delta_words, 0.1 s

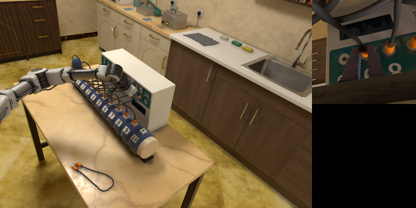R -18 675 947, 44 80 39, -65 -1 76, 14. Base. Camera 1687, 8 59 80, 99 -13 0

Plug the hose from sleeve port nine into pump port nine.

R right 10 down 1 away 10 tipaway 1 tipright 1 close 13 B500500500
